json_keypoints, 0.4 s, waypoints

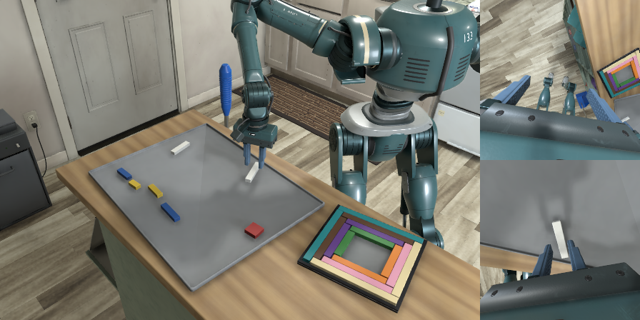R 158 -500 907, 0 0 -100, -50 -86 0, 30. L 497 79 1182, 0 0 -100, 0 -100 0, 110. Base. Camera 1083 -678 1602, -80 12 -59, 15 99 0
{"right": {"points": [158.3, -500.1, 1026.7, 170.5, -478.7, 906.6, 145.3, -521.9, 906.7]}, "left": {"points": [496.5, 79.1, 1301.9, 496.6, 14.1, 1181.9, 496.5, 144.1, 1181.9]}, "base": [0.0, 0.0, 0.000]}

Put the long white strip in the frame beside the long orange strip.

{"right": {"points": [157.9, -502.8, 1005.4, 170.1, -481.4, 885.3, 144.8, -524.7, 885.5]}}
